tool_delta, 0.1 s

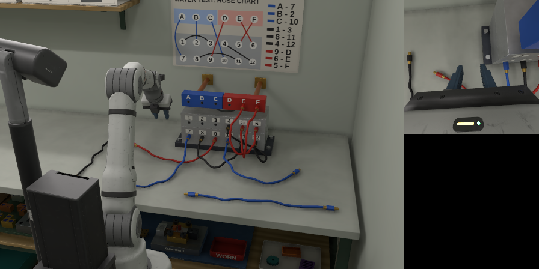R -174 736 1702, 12 85 51, 98 -1 -21, 36. Base. Camera 1739, 0 44 90, 100 1 0

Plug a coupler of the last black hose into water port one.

R502444524502500500500
